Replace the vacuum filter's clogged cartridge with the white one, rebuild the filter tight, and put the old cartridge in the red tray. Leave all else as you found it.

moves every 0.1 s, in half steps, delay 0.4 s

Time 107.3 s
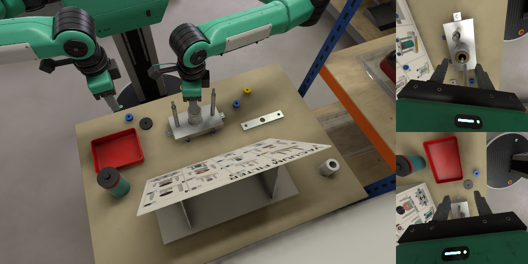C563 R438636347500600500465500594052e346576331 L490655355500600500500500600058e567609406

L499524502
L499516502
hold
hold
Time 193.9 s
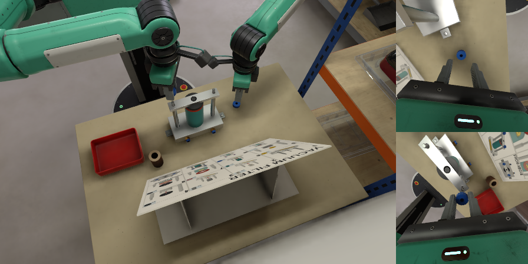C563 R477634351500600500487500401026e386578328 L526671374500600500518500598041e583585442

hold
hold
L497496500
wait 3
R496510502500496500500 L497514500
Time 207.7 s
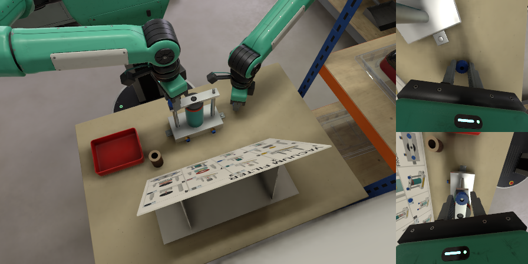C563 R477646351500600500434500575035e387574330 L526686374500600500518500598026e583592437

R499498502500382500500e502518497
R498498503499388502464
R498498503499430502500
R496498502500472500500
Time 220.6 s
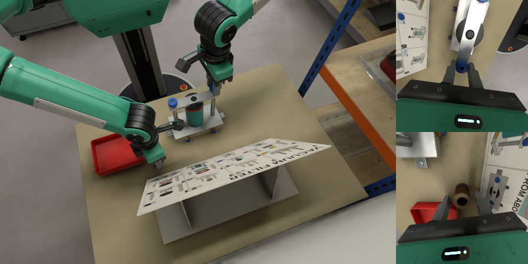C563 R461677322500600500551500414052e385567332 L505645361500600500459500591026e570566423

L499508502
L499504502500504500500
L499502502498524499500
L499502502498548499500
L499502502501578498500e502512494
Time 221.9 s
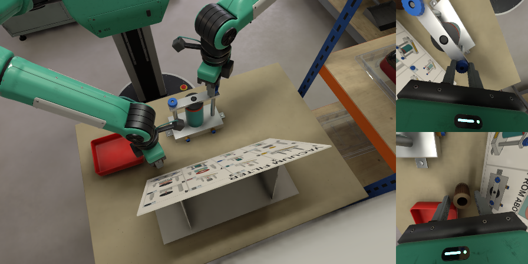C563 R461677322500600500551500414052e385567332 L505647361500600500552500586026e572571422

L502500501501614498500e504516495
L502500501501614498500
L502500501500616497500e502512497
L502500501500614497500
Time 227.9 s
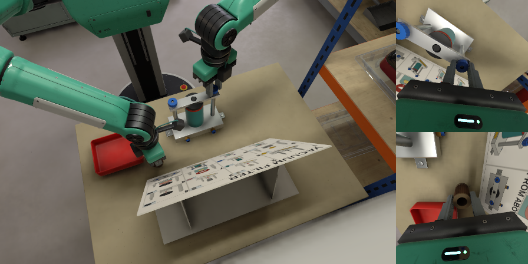C563 R461677322500600500551500414035e385567332 L505647361500600500582500558025e572574422

L500498503501620498500
L500498503501620498500e502514497
L502498501501620498500
L502498501501620498500
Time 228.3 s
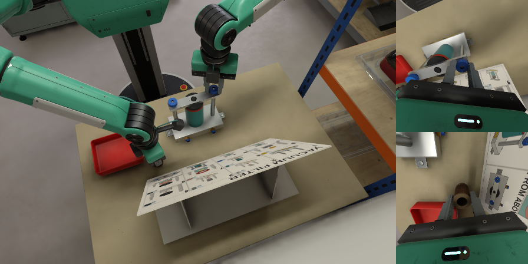C563 R461677322500600500551500414035e385567332 L504647360500600500596500473025e573577422

L503498502501622498500e502512497
L503498502501618498500
L503498500501618498500
L503498500500620497500e499512494
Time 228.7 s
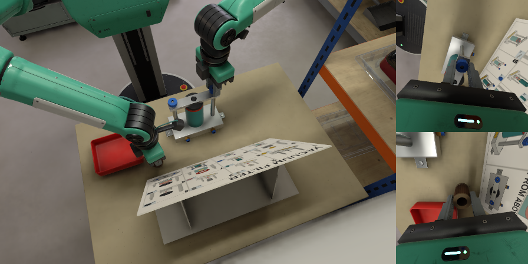C563 R461677322500600500551500414035e385567332 L504647361500600500540500409025e574580422

L503498500500620497500
L503498500500620497500e501506498
L503498500500620497500
L503498500500620497500
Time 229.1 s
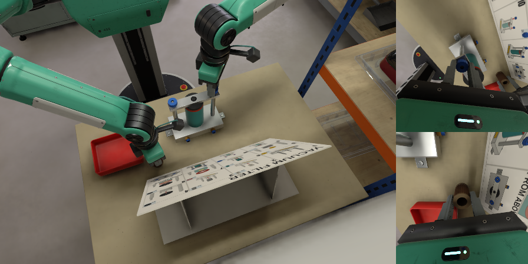C563 R461677322500600500551500414035e385567332 L504647361500600500454500411025e575583421

L501498498500620497500e499510494
L501498498500612497500
L501498498500570497500
hold
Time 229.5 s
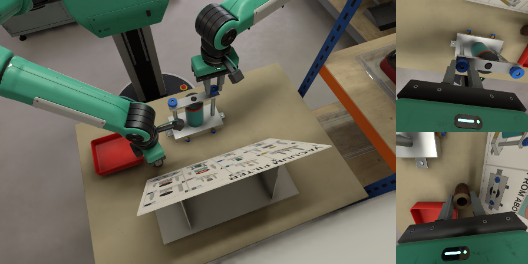C563 R461676322500600500551500414035e385567332 L504647361499600500402499480025e575585421

L500498500498504499500
hold
hold
L500498500498498499511
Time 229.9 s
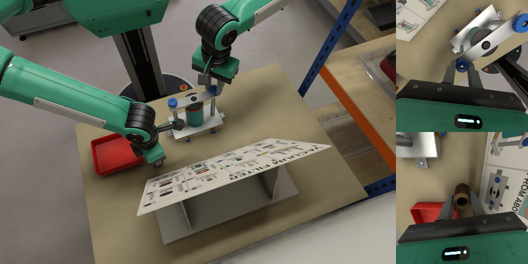C563 R461677322500600500551500414035e385567332 L505647361499600501414499552025e576588421

hold
hold
L497498500
L497498500498492499500
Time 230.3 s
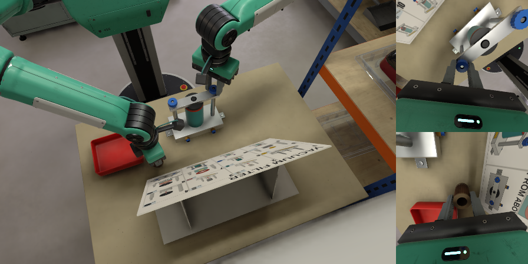C563 R461677322500600500551500414035e385567332 L505647361499600501416499554025e576588421

L497498500498450499500
L499498502500406500500e497490498
L499498502500386500500
L496498502500382500500e497486498
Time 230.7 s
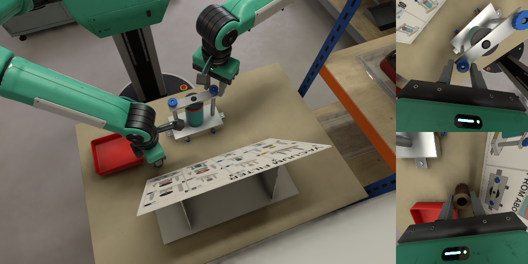C563 R461677322500600500551500414035e385567332 L505647361500600500415500553036e576588421

L496498502499380502500
L499498502499378502500
L499498502500380500500e497486500
L497498500500380500500
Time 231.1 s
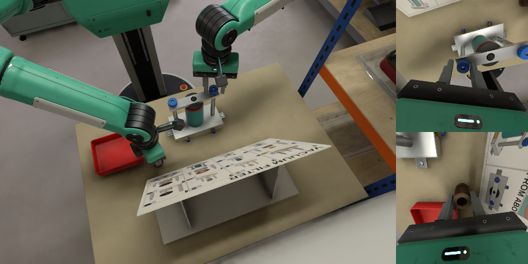C563 R461676322500600500551500414035e385567332 L505647361500600500400500499036e575586421

L497496500500380500500
L499498502499380502500
L499498502497378500500e497486500
L498498503500382500500
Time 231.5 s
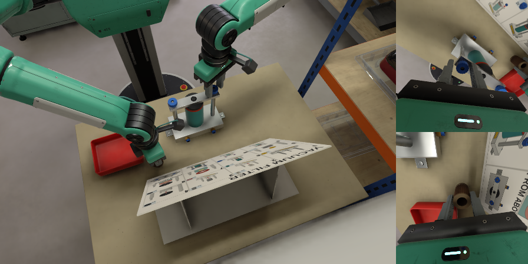C563 R461677322500600500551500414035e385567332 L505647361500600500438500422036e575583421

L496498502500382500500
L497498500500380500500e496484499
L499498502500380500500
L497498500498382499500
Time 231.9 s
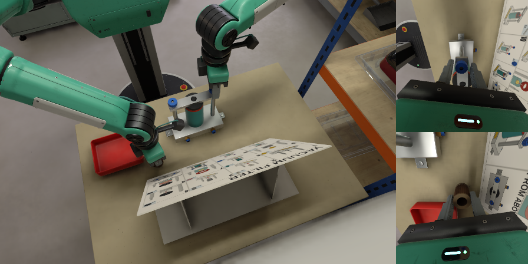C563 R461677322500600500551500414035e385567332 L505647361500600500523500403036e575581422

L497498500498380499500e495488496
L497498500499380502500
L498498503499380502500e494482501
L498498503500380500500
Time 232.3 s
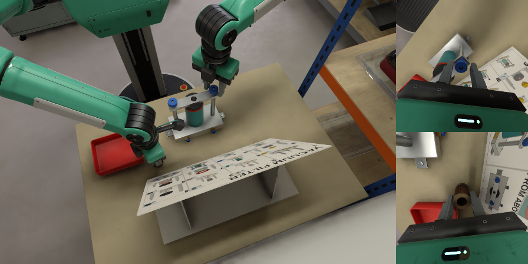C563 R461677322500600500551500414035e385567332 L505647361500600500590500456036e574577422

L497496500500380500500
L497498500500388500464e494484498
L499498502500428500500
L499498502500474500500
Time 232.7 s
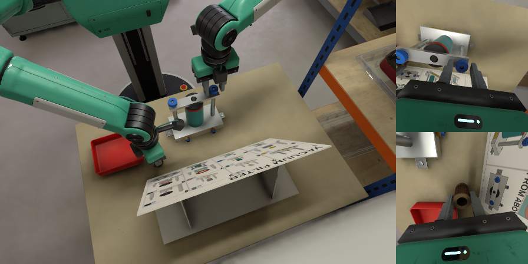C563 R461677322500600500551500414035e385567332 L505647361500600500591500542036e573574422

hold
L499498502500508500500
L499498502500550500500
L499498502500596500500
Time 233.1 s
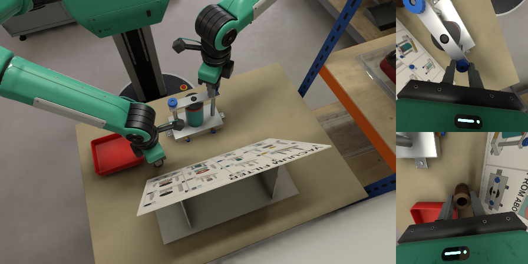C563 R461677322500600500551500414035e385567332 L505647361500600500538500592026e572571422

L499498502500616500500e502518494
L499498502500620497500
L499498502500618497500
L499498502501620498500e504516495
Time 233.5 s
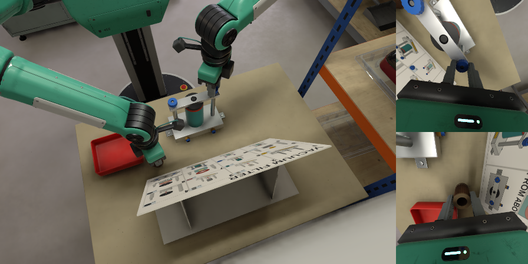C563 R461677322500600500551500414035e385567332 L505647361500600500550500587026e572572422

L500498503501620498500
L500498503501618498500e502512497
L500498503501620498500
L500498503500620497500
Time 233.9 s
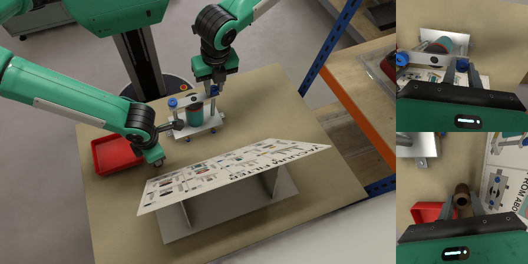C563 R461677322500600500551500414035e385567332 L505647360500600500598500517026e573576422

L502498501500620497500e501510496
L502498501500618497500
L502498501500620497500
L502498501500618497500e502514497
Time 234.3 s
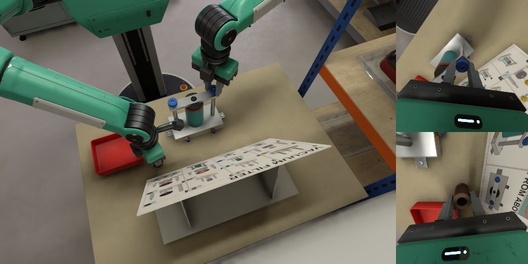C563 R461677322500600500551500414035e385567332 L504647361500600500575500434025e574579422

L503498500498620499500
L503498500498618499500e501510498
L503498500500620497500
L503498500500620497500
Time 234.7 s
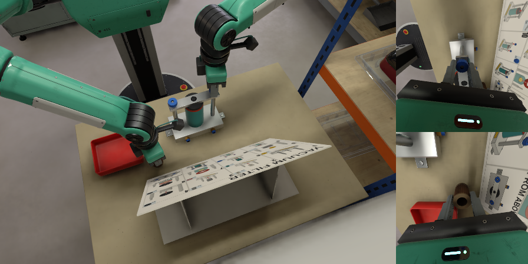C563 R461676322500600500551500414035e385567332 L504647361500600500496500400025e575582421

L503498500498618499500e501510498
L501498498498620499500
L501498498500622497500
L501498498498610499500e500508497
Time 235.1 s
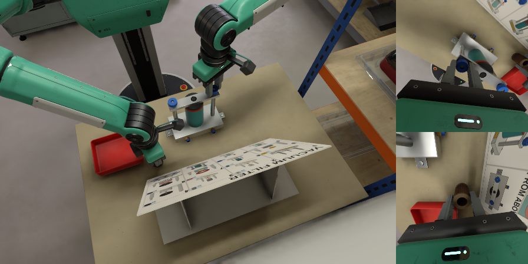C563 R461676322500600500551500414035e385567332 L504647361500600500420500440025e575584421

L501498498498570499500
L500498500498526499500
hold
hold
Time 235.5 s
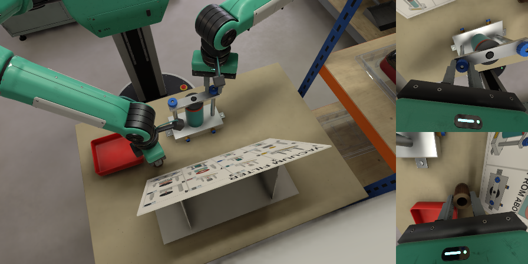C563 R461677322500600500551500414035e385567332 L505647361500600500403500524025e576587421

L500498500498498499511
hold
hold
hold
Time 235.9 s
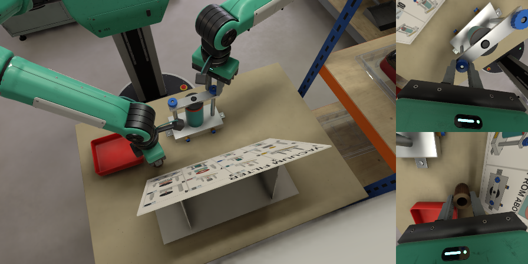C563 R461677322500600500551500414035e385567332 L505647361500600500416500554025e576587421

R497494500 L497498500500492500500
R496480502 L497498500500450500500
R495460504 L497498500500406500500
R489442504 L498498503500386500500e497490498
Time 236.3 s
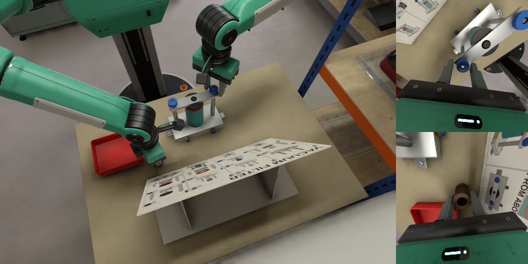C563 R461677322500600500551500414035e385567332 L505647361500600500415500553036e576587421

R482434507 L498498503500382500500
R469444511 L496498502499380502500e497486500
R451462518500498500500 L497498500499380502500
R430476522 L499498502500380500500
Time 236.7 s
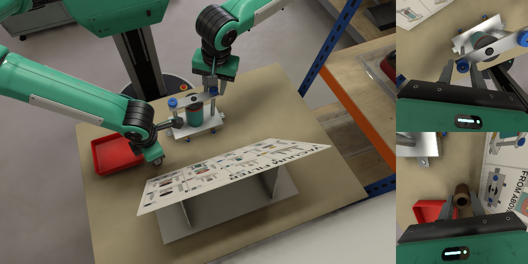C563 R461673322500600500551500414035e384564333 L505647360500600500402500520036e576587421

R411482528 L497498500500380500500e497490498
R403484532e402502504 L497498500500380500500
R406486532502498501500e394524497 L497496500500380500500
R426494524e414534495 L497498500497380500500
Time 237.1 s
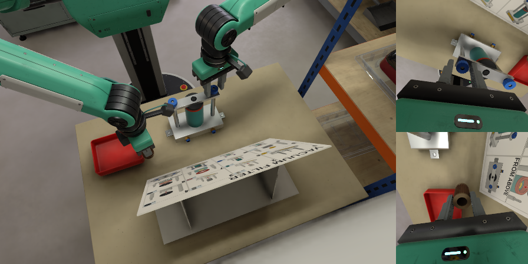C563 R455661324501600500551499414035e375557336 L505647361500600500422500437036e575584421

R451502518e447526497 L499500502497382500500
R472506511 L500500503499380502500
R485506506 L500498503500380500500
R493504502 L500498503500382500500e496484499
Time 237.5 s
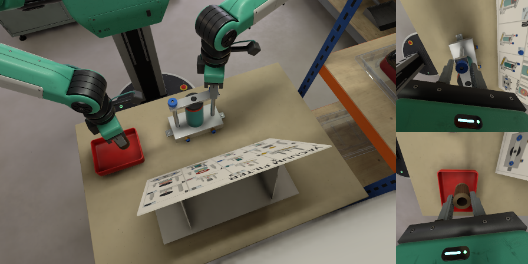C563 R436658330501600500552499414035e354556338 L505647361500600501501501400036e574581421

L499498502499380502500
L499498502499380502500
L499496502500380500500e494484498
L499498502500380500500
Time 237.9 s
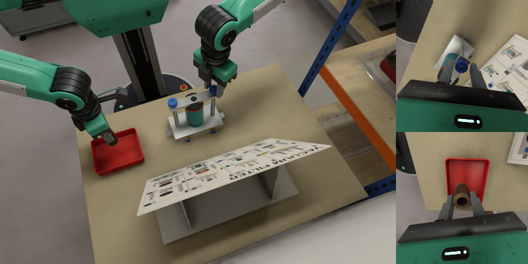C563 R428659333500600500552500415035e346559338 L505647361500600500578500437036e574579422

L499498502500382500500
L499498502500382500500e494482498
L499498502500388500464
L499498502498430499500
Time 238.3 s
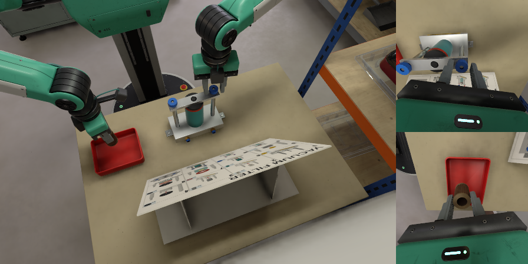C563 R428659333500600500552500415035e346559338 L505647361500600500598500522036e573576422

L499500502500474500500
hold
L499500502500508500500
L499500502500550500500
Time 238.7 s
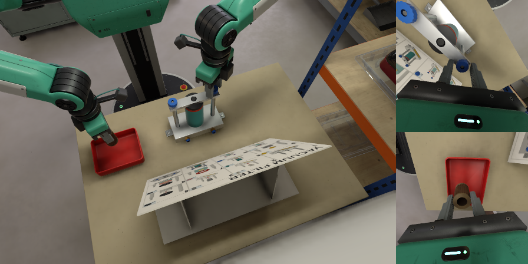C563 R428659333500600500552500415035e346559338 L505647360500600500547500588033e572572422

L499500502500596500500e504514498
L499500502500618500500
L499500502500620500500
L499500502500620500500e502518494
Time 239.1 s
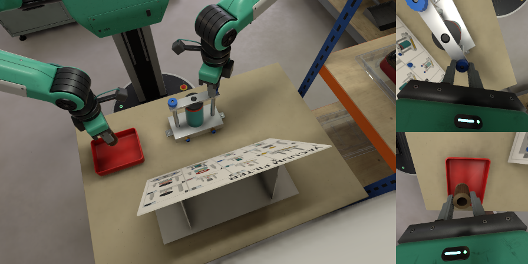C563 R428659333500600500552500415035e346559338 L505647361500600500538500593026e572571422

L499500502500622500500
L500500503501620498500
L500500503501618498500e504512498
L500500503500620497500
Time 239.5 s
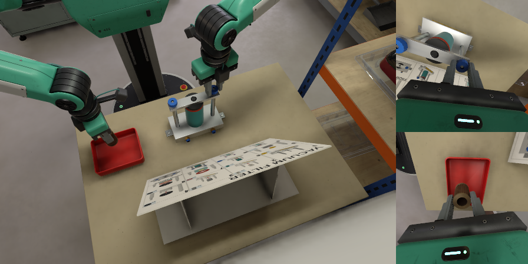C563 R428659333500600500552500415035e346559338 L505647361500600500592500539026e573575422

L502500501500620497500
L502500501500622497500e502512497
L502500501500620497500
L502500501500620497500
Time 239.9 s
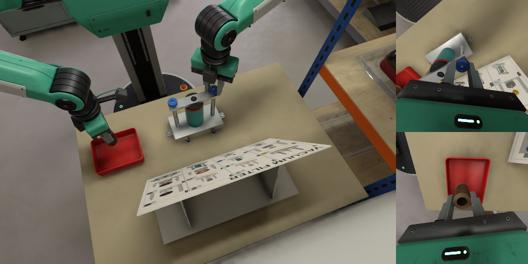C563 R428659333500600500552500415035e346559338 L504647361500600500588500453026e574578422

L502498501498618499500e501516496
L502498501500618500500
L503500500498620499500e501510498
L503498500498622499500
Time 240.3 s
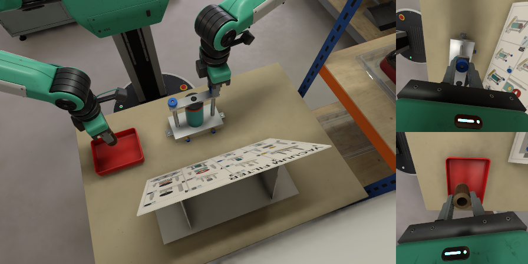C563 R428659333500600500552500415035e346559338 L504647361500600500518500402026e574581421

L503498500500618497500
L503498500500620497500e499512494
L500500500500620500500
L500500503501622498500e501506498
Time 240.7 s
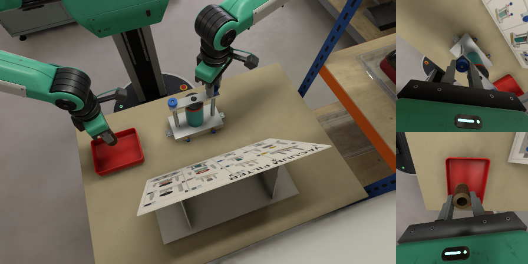C563 R428659333500600500552500415035e346559338 L504647361500600500435500424026e575584421

L502500504501616498500
L502500504501576498500
R500498503
hold
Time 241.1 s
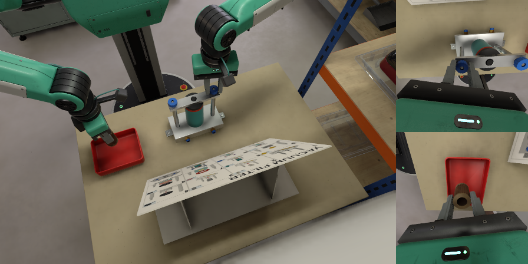C563 R428659333500600500552500415035e346559338 L505647360500600500400500501026e576587421

L502498501498502499500
hold
hold
hold
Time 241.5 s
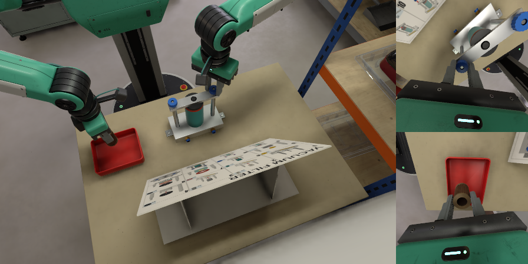C563 R428659333500600500552500415035e346559338 L504647361500600501415500553025e576588421

R500498503
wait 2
R500516503e501524488 L502498501500500500515
R500534503e499544479
R499550502e505548476
R497556500e507552478
R499550502e503554480
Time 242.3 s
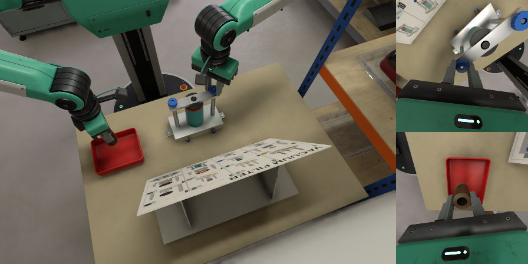C563 R428660333500600500552500415035e346559338 L504647361500600500415500553025e576588421

R499538502e502544484
R499524502e504526491
R499514502499500502523 L499496502
R499506502 L500480503
